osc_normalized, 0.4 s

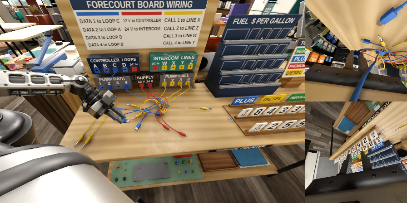R 445 -330 241, 64 0 -77, 0 100 0, 27. L 296 313 92, 17 -71 -68, 97 24 -1, 15. Base. Head 32 43. Camera 111 43 471, 62 38 -68, 52 -85 0

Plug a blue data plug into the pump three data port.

[0.000, 0.000, 0.000, 0.000, 0.000, 0.000, 0.50, -0.193, 0.265, 0.078, -0.008, -0.004, 0.453, 1.00, 0.000, 0.000, 0.000, 0.000, 0.000]
